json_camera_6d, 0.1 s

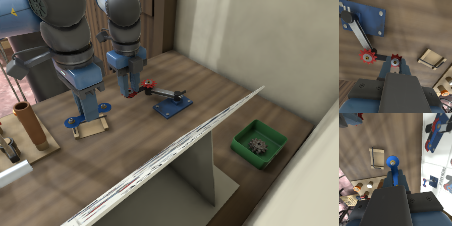R -176 -4 465, -6 73 68, 70 52 -49, 17. L -118 -71 631, -7 73 68, -71 44 -54, 26. Base. Camera 1276, 6 -73 -68
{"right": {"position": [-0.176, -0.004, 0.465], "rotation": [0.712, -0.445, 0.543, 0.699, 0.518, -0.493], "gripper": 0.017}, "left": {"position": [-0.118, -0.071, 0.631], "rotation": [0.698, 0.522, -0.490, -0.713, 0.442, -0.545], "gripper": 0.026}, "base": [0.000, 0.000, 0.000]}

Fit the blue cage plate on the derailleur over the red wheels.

{"right": {"position": [-0.176, -0.003, 0.465], "rotation": [0.712, -0.445, 0.543, 0.699, 0.518, -0.493], "gripper": 0.000}, "left": {"position": [-0.117, -0.071, 0.631], "rotation": [0.699, 0.520, -0.491, -0.713, 0.442, -0.545], "gripper": 0.037}, "base": [0.000, 0.000, 0.000]}
